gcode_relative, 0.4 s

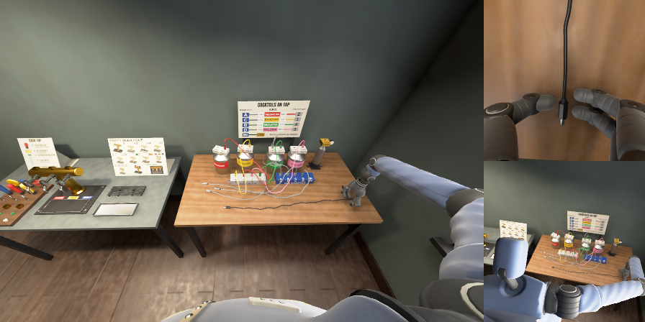R 691 -786 2, 0 0 -100, 100 -5 0, 27, tips 0 -25 158, 15 24 160, -15 24 160. Base. Camera 138 -17 971, 72 -5 -70, -8 -100 -1

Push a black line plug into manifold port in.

G91 G1 X0.0 Y0.0 Z0.0 A0.0 B0.0 C0.0 S17.3
M100 (thumb) 0.0 5.3 -0.2
M100 (index) 0.0 -4.5 -0.5
M100 (middle) 0.0 -5.8 -0.5
